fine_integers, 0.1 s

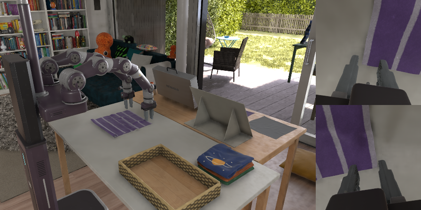R 580 -137 843, 2 1 -100, 100 0 2, 34. L 593 140 839, 2 0 -100, -100 1 -2, 33. Base. Camera -389 -1432 1602, 58 72 -38, 78 -63 0
58021,-13653,84319,22122,22135,301,3397,59288,13962,83917,-22048,22170,-295,3316,0,0,0

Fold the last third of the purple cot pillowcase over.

58386,-13669,82798,22237,22249,-72,3397,59578,13938,82490,-22207,22330,149,3317,14,5,0
